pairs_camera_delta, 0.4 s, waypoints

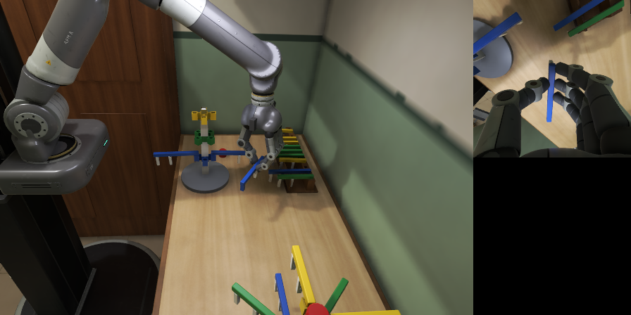R 67 4 863, -1 85 52, 89 24 -39, 6, tips 0 -16 175, 30 13 178, 0 13 178, -30 13 178. Base. Camera 675, 4 -81 -58

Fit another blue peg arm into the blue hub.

position x=-45 y=+12 z=-24 rotation rx=-1.7 ry=+36.5 rz=+25.9 grip=-6 thumb thumb_x=+0 thumb_y=+21 thumb_z=-10 index index_x=+0 index_y=-13 index_z=-5 middle middle_x=+0 middle_y=-11 middle_z=-4 ring ring_x=+0 ring_y=-12 ring_z=-5 | base forward=+0 left=+0 turn_left=+0.0
